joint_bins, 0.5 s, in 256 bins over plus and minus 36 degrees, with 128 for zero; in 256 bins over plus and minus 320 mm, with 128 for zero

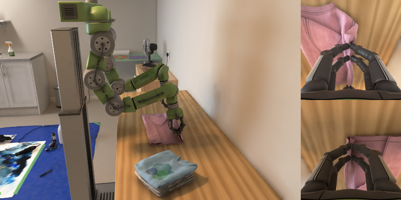R joints -8 -16 34 89 140 116 -31, 471 -151 65, 21 0 -98, -98 1 -21, 0, tips 18 -5 147, 18 9 147, -18 8 147, -18 -8 148. L joints -11 -2 13 108 126 137 -43, 473 131 113, 20 0 -98, 98 -2 20, 0, tips 18 5 148, 18 -10 147, -18 -9 147, -18 7 148. Torso joints 784. Base. Camera 168 -1335 688, 11 93 -34, 99 -12 -1

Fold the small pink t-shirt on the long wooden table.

122 96 115 167 146 79 159 1 128 128 128 128 128 128 128 128 128 128 128 128 118 88 110 178 156 73 220 0 128 128 128 128 128 128 128 128 128 128 128 128 128 128 128 128
